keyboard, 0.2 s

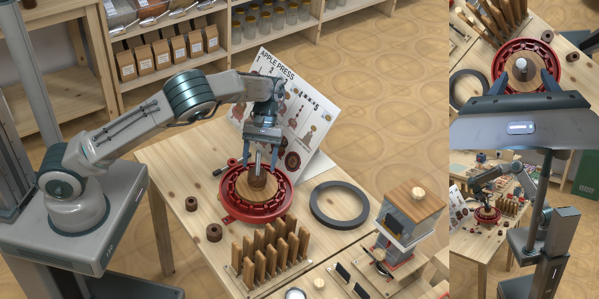R 97 980 945, -11 87 -48, -98 0 22, 70. Base. Camera 1936, 0 70 72, 100 0 0

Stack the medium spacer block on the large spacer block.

> a4 r28 s14 i2
